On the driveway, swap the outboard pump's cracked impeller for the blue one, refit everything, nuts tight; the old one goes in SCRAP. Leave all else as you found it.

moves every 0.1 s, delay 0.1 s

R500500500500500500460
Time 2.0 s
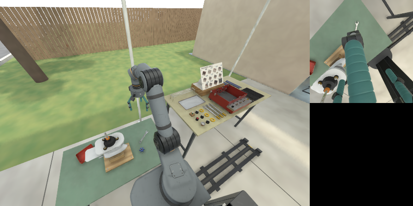C542 R471648397500600499589500545128e497557347

R501498499500498500460
R502496498500494500460
R504492496500490500460
R506489494500486500460
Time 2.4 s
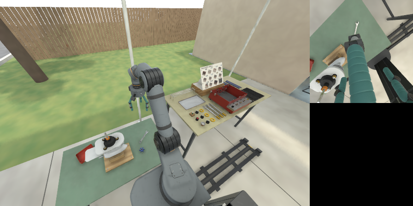C542 R472645396500600500584500555103e498556346

R508488493500484500460
R508487493500483500460
R507487493500482500460
R507487493500483500460
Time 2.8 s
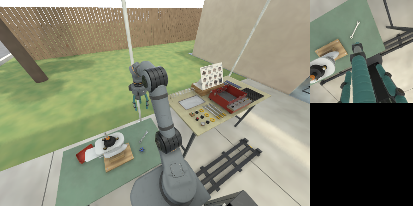C542 R475640393500600500569500573072e502553342

R507487493500483500460
R508487493500483499463
R508487493500483499500
R507487493499483500500
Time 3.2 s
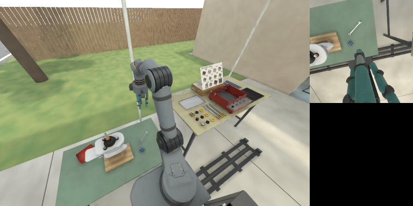C542 R479634390500600501547499588035e506551338

R507488493499483500500
R507488494500483500500
R506489494500486500500
R505491495500489500500
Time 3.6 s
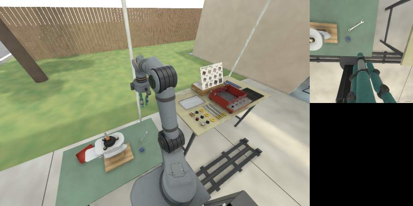C542 R482629387500600500524500597026e509549335

R503495498500493499500
hold
R499500500499500500500
hold
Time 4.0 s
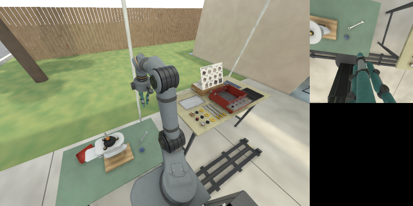C542 R482627386500600500518500598026e510549334

hold
B500504500
B500513500
B500526500
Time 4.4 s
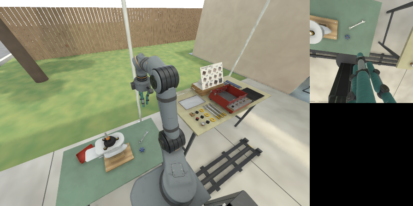C542 R482627386500600500518500598026e509549334

B500539500
B500549500
B500556500
B500560501
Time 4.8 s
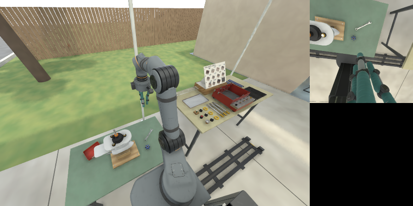C542 R482627386500600500518500598026e513549336

B500562501
B500561500
B500557500
B500550500
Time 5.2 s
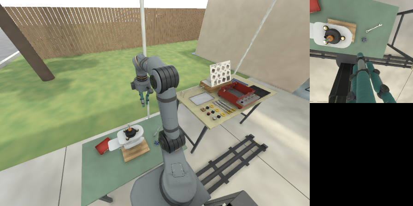C542 R482627387500600500518500598026e510549335

B500540500
B500529500
B500517500
hold
